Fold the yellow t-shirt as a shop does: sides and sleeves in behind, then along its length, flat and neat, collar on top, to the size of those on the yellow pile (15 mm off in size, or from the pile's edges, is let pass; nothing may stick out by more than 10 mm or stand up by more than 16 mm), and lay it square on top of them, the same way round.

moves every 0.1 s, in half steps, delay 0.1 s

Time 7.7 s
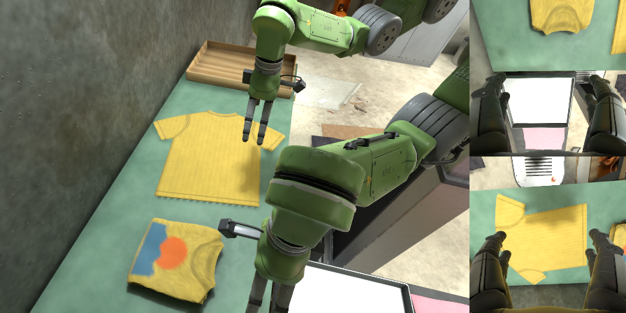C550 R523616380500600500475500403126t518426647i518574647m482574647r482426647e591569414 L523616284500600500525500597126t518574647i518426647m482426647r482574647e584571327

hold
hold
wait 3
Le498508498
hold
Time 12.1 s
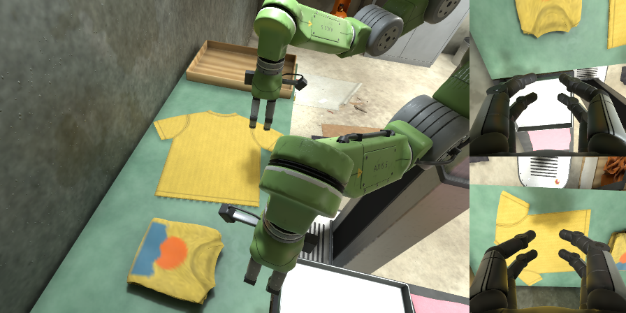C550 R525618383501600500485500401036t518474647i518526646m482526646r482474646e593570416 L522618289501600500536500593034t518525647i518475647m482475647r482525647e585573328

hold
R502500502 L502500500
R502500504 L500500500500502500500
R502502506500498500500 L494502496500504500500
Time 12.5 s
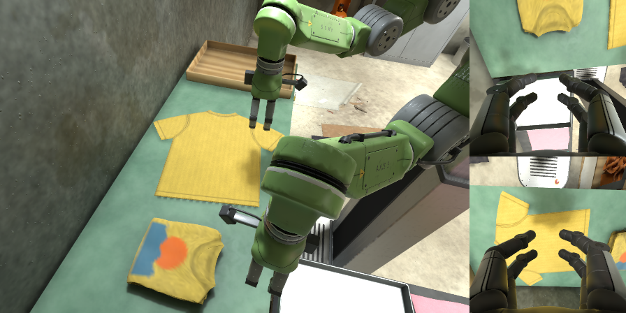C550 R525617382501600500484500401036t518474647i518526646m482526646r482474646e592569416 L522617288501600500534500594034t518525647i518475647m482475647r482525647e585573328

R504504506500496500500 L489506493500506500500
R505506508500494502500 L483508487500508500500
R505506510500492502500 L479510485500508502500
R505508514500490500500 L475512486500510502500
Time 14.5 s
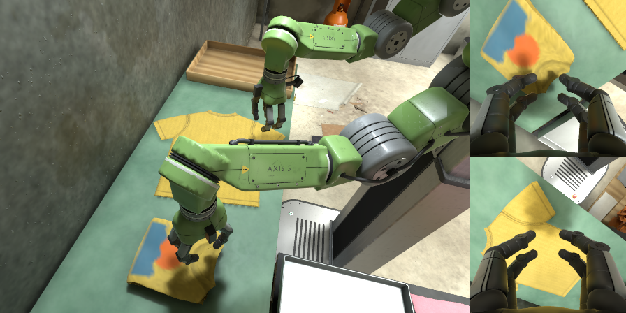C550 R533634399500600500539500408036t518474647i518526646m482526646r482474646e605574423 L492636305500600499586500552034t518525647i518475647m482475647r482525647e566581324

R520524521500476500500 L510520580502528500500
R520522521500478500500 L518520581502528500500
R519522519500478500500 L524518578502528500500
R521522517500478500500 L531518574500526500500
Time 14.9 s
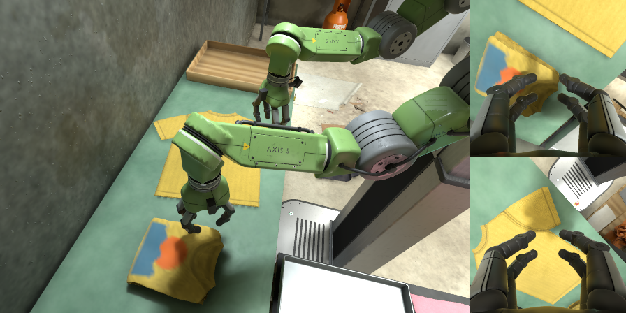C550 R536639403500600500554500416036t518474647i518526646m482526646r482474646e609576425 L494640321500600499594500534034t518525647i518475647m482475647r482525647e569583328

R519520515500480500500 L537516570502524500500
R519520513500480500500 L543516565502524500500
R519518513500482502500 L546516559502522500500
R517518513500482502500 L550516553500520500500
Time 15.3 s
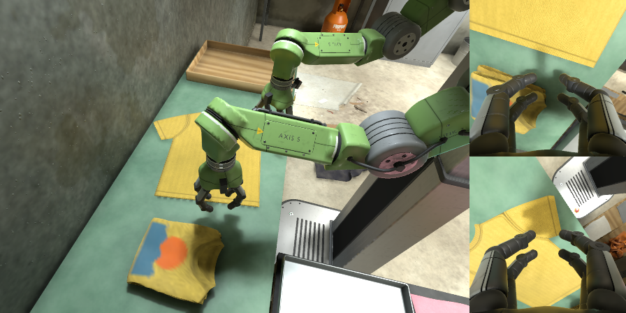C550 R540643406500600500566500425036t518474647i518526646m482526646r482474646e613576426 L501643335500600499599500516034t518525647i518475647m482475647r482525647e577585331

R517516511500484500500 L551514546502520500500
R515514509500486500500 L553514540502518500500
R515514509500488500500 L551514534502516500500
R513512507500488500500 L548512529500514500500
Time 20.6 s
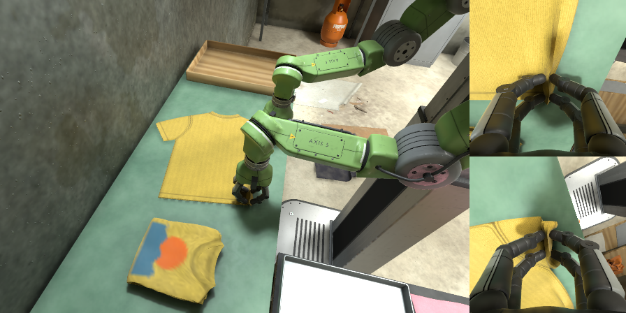C550 R544662411500600500580500440005t518489645i518511645m482511645r482489645e617582427 L521662350500600500600500491004t518509646i518489645m482489645r482510645e595589329

Rt500515493i500479489m500478489r500521489 Lt500485493i500520490m500521490r500479489
Rt500521489i500471483m500471483r500529483 Lt500478488i500530482m500530482r500470481
Rt500520489i500471483m500471483 Lm500530482
Lr500471482
Rt500521488r500528483
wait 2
R500496500 L500498500
R500492500
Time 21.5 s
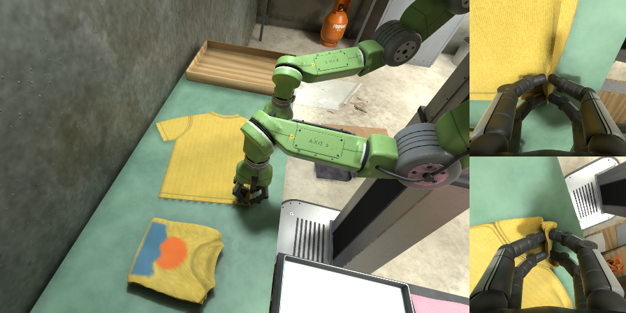C550 R544662411500600500580500440000t518492645i518508644m482508644r482492644e617582427 L521662350500600500600500491000t518507645i518491644m482491645r482508645e595589329

R498482500 L500494500
R498474500 L500492500
R496470500e498486500 L500488500
R496470500e498484500 L500490500e498502500
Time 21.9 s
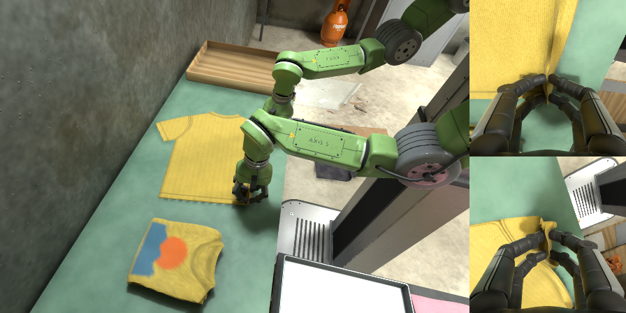C550 R543658411500600500580501440000t518492645i518508644m482507644r482492644e617581427 L521661350500600500600500491000t518507645i518491644m482491645r482508645e595589329

R496474500 L500490500e498506500
R500482500 L500494500
R500488500
hold
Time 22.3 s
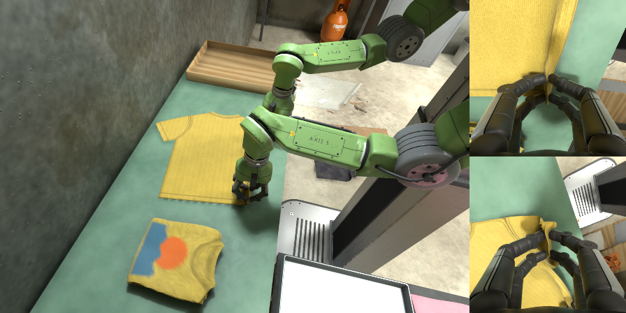C550 R542654411500600500580501440000t518492645i518508644m482507644r482492644e617578427 L521659350500600500600500491000t518507645i518491644m482491645r482508645e595589329

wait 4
L502498500
hold
hold
R502500500 L504500500
R504500500 L506500500
R508500499 L508498499
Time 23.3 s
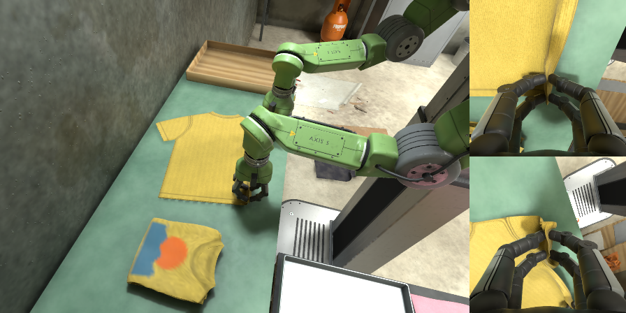C550 R542653411500600500580500440000t518492645i518508644m482507644r482492644e617578427 L521659350500600500600500491000t518507645i518491644m482491645r482508645e595589329

R512500499 L510498499
R514500499 L512498499
R516500499 L514500499
R518502499 L518500499
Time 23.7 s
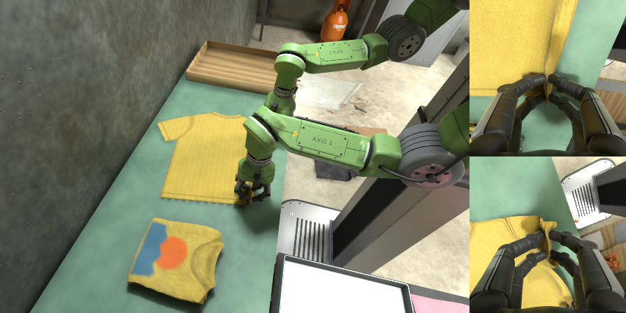C550 R544654411500600500580501440000t518492645i518508644m482507644r482492644e618578427 L523659350500600500600500491000t518507645i518491644m482491645r482508645e596589328

R518502499 L520500499
R520502499 L520498499
R522502498 L520498499
R522502498 L520500499
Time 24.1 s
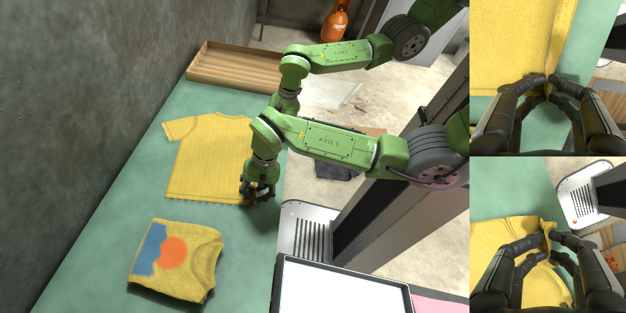C550 R547654410500600500580500440000t518492645i518508644m482507644r482492644e621578428 L526659350500600500600500491000t518507645i518491644m482491645r482508645e600588327

R520502499 L518500499
R518500497 L518500499
R518500497 L516500499
R514502499e512506505 L514500497
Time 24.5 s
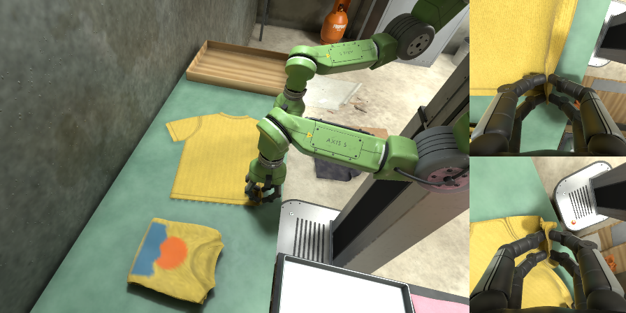C550 R551654410500600500580501440000t518492645i518508644m482507644r482492644e625578429 L530659350500600500600500491000t518507645i518491644m482491645r482508645e603588326

R512502499 L510500497
L508498499
R504498500
R502500500
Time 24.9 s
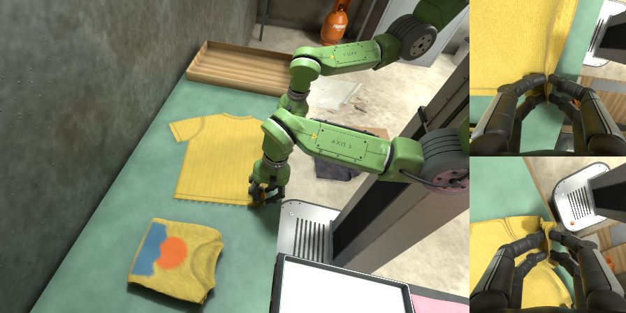C550 R554655410500600500580501440000t518492645i518508644m482507644r482492644e627578430 L532659349500600500600500492000t518507645i518491644m482491645r482508645e605588325

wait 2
L502500500
R500498500
R500496500
R498494500500498500500 L500498500
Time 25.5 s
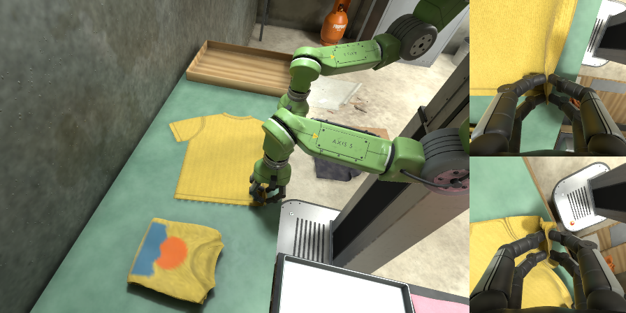C550 R554655410500600500580500440000t518492645i518508644m482507644r482492644e627578430 L532659349500600500600500491000t518507645i518491644m482491645r482508645e605588325

R496492500500494500500 L498498500
R494488500500492500500 L496496500
R492484501500490500500 L496496500
R488482501500488500500 L496496500
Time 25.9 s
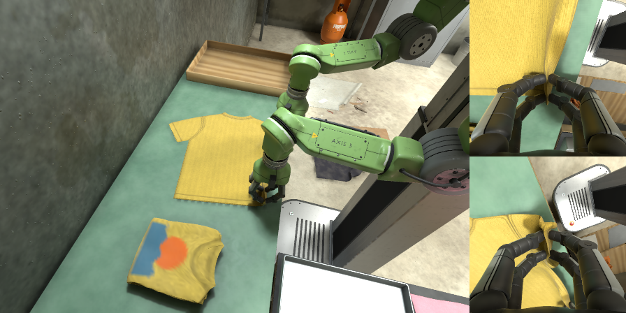C550 R553653410500600500583500443000t518492645i518508644m482507644r482492644e626578430 L532659350500600500600500491000t518507645i518491644m482491645r482508645e605588325

R484478501500484500500 L496496500
R478476504500482500500 L494494500
R474474504500480500500 L492494501
R470474504500478500500 L490494501
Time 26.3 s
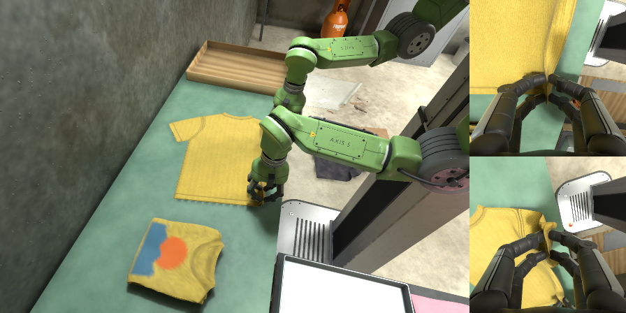C550 R549648410500600500588500453000t518492645i518508644m482507644r482492644e624577429 L531658350500600500600500491000t518507645i518491644m482491645r482508645e604588326

R466476502500474500500 L490494501
R460478503500474500500 L490494501
R454480505500472500500 L488496501
R450484506500472500500 L488496501
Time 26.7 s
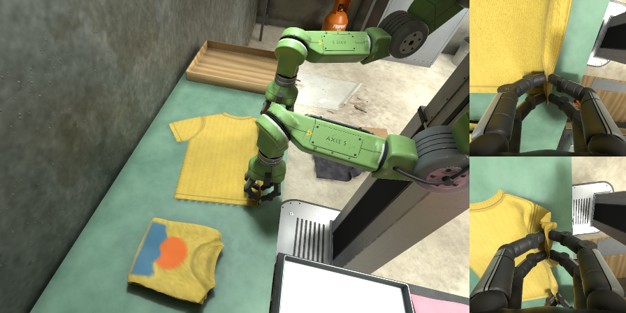C550 R541644411500600500595500470000t519492645i518508644m482507644r482492644e618576427 L528657350500600500600500492000t518507645i518491644m482491645r482508645e602588326

R448490506500472500500 L488496501500502500500
R446496504500470502500 L488498501
R448502504500470502500 L488498501
R448508506500470500500 L490500501
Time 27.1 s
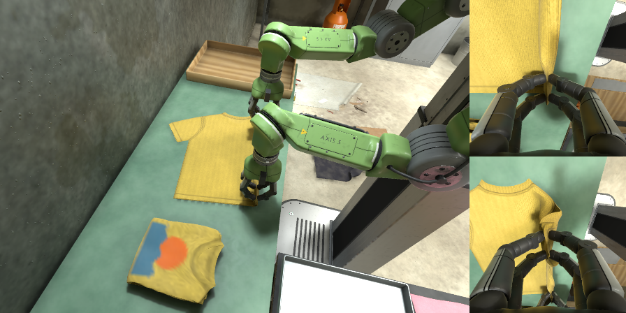C550 R530642412500600500600500490000t519492645i518508644m482507644r482492644e608575425 L526656350500600500600500491000t518507645i518491644m482491645r482508645e599588327

R450512506500470500500 L492500501
R452516505500472502500 L492502499
R458522505500472502500 L492502499
R462526505500474502500 L492504501
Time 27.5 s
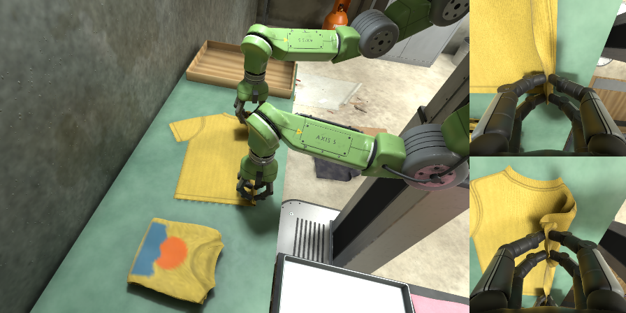C550 R520645413500600500599500511000t519492645i518508644m482507644r482492644e597575424 L523657350500600500600500491000t518507645i518491644m482491645r482508645e597589328

R468526502500474502500 L494504500
R472526502500476502500 L496504500
R478528504500478502500 L498504500
R484528503500480502500 L498504500
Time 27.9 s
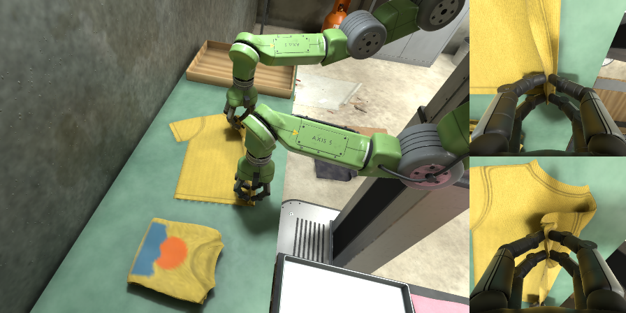C550 R513651414501600500596500529000t519492645i518508644m482507644r482492644e589576423 L522658350500600500600500491000t518507645i518491644m482491645r482508645e596589329

R488524501500484502500 L498504500
R490520501500486502500m500472483 L500504500
R492516501500488502500
R496514500500490500500 L500502500
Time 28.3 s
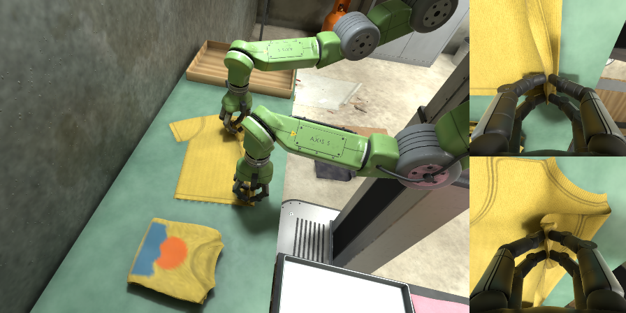C550 R510656414500600500592500539000t519492645i518508644m482507644r482492644e586577423 L521659350500600500600500491000t518507645i518491644m482491645r482508645e595589329

R498510500
R500506502500496500500
hold
R502500500
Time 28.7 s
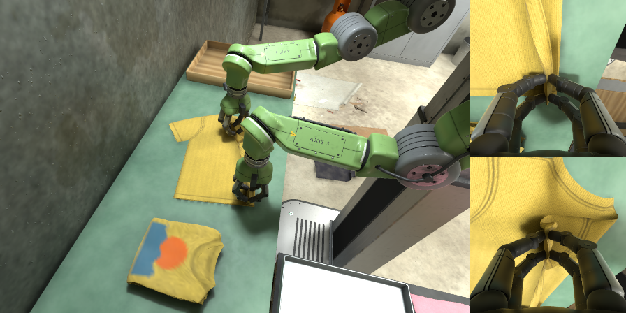C550 R509658414500600500590500543000t519492645i518508644m482507644r482492644e584577423 L521659350500600500600500491000t518507645i518491644m482491645r482508645e595590329

hold
hold
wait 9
R504498500
R508498499 L502500500
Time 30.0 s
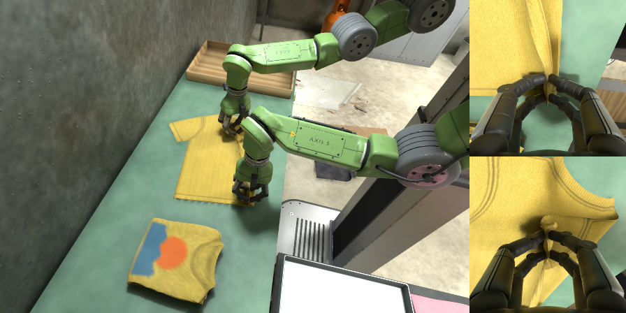C550 R510658414500600500590500543000t519492645i518508644m482507644r482492644e584577423 L521659350500600500600500491000t518507645i518491644m482491645r482508645e595589329

R512500499
R514502499 L502500500
R512502499
R508500499
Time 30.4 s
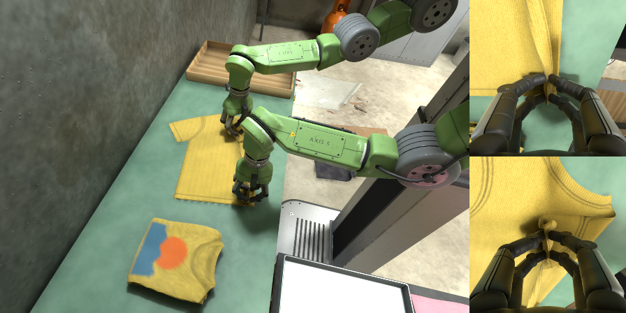C550 R512659414500600500590500543000t519492645i518508644m482507644r482492644e586578423 L521659350500600500600500491000t518507645i518491644m482491645r482508645e595590329

R506500500
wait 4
Rt500517491i500477487m500477487r500523487 Lt500484491i500525486m500525486r500475486
Rt500502497i500494496m500495496r500506496 Lt500499497i500507496m500507496r500494496
Rt500485501i500514502m500515502r500486502 Lt500516501i500488501m500487501r500514501
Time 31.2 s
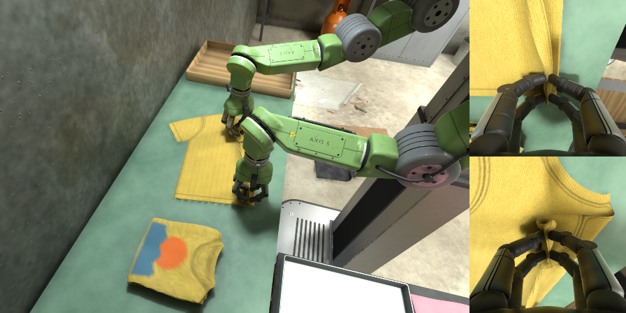C550 R512659414500600500590500543000t519492645i518508644m482507644r482492644e587578423 L521659350500600500600500491000t518507645i518491644m482491645r482508645e595590329

Rt500481502i500521503m500521503r500480503 Lt500520502i500481502m500481502r500520502
Rt500482502i500522503m500522503r500479503 Lt500519502i500479503m500479502r500522502
Rt500492501i500511501m500511501r500489501 Lt500508500i500489501m500489501r500511501
Rt500498500m500503500 Lt500502500m500497500
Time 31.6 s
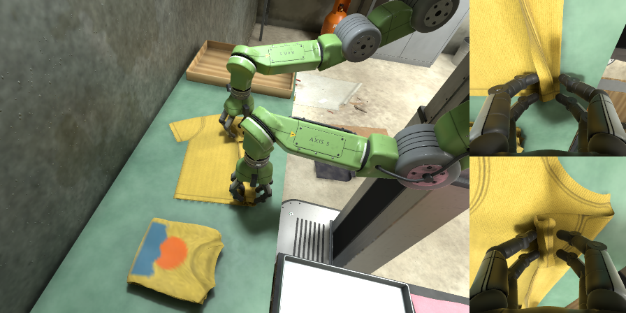C550 R512659414500600500590500543035t519474647i518525646m482525647r482475647e587578423 L521659350500600500600500491035t518526647i518475646m482475646r482525646e595590329

Rr500500499 Lr500499500
R500498500r500501500 L500500500
R498498498 L496500500i500501500
R494498496 L494500500
R492500495 L492498503
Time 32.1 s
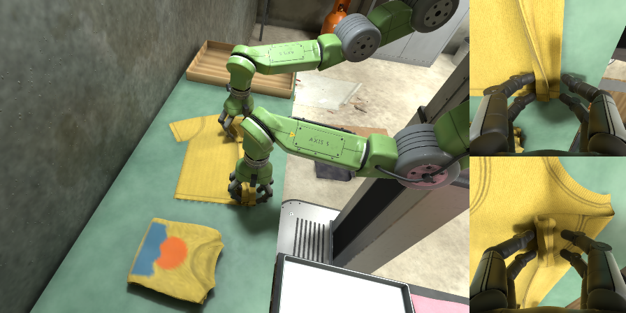C550 R512659414500600500590500543041t519471647i518528646m482529647r482472646e586578423 L521659350500600500600500491041t518528647i518472646m482472646r482528646e595590329

R490498495 L490498503
R492498495 L488498501
R492498495 L490500501
R492500495 L490500501
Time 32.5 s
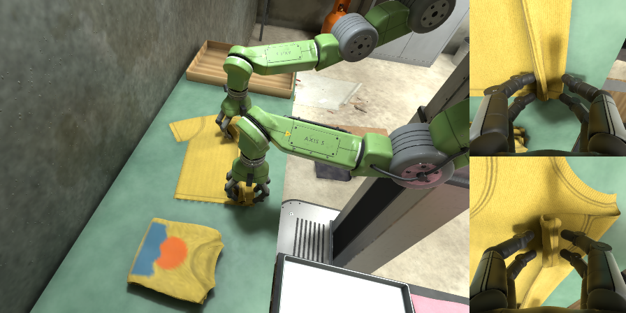C550 R510659413500600500590500543041t519471647i518528646m482528647r482472647e584578422 L518659350500600500600500491040t518528647i518472646m482472646r482528646e592590330

R492500497 L492498501
R492498497 L492498501
hold
hold
